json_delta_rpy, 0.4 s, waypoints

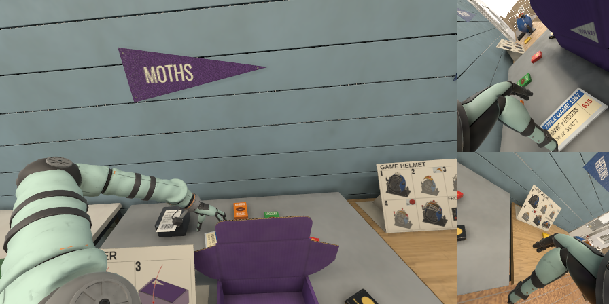R 491 -248 229, 0 0 -100, 100 0 0, 81, tips 13 -10 103, 18 89 104, 3 90 105. L 399 427 109, 0 0 -100, -79 61 0, 81, tips 13 10 103, 18 -89 104, 3 -90 105. Base. Head 40 20. Camera 131 63 624, 67 61 -43, 64 -76 -8

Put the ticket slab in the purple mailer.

{"right": {"position": {"x": -0.3, "y": 0.2, "z": 0.2}}, "left": {"position": {"x": -11.3, "y": -13.7, "z": -76.7}, "rotation": {"roll": 0.6, "pitch": 0.1, "yaw": 0.0}, "thumb": {"thumb_x": 0.0, "thumb_y": -1.5, "thumb_z": 0.5}, "index": {"index_x": 0.0, "index_y": 1.5, "index_z": 0.5}, "middle": {"middle_x": 0.0, "middle_y": 2.0, "middle_z": 0.0}}, "base": {"forward": 0.1, "left": 0.0, "turn_left": 0.0}}
